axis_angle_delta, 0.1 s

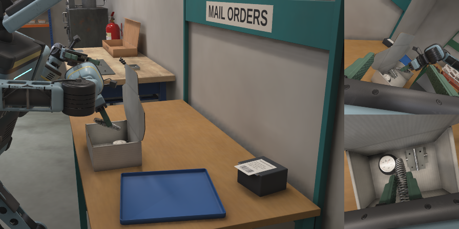R 414 126 940, 36 13 -92, 31 -95 -1, 21. L 288 413 1130, 72 -69 -7, -64 -70 32, 110. Base. Camera 652 -1312 1421, 0 95 -30, 100 -1 -1

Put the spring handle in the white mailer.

right position: 0.2 0.0 -0.6; rotation: -0.22 0.87 -0.44 0.6; gripper: 0.7
left position: 0.0 0.0 0.0
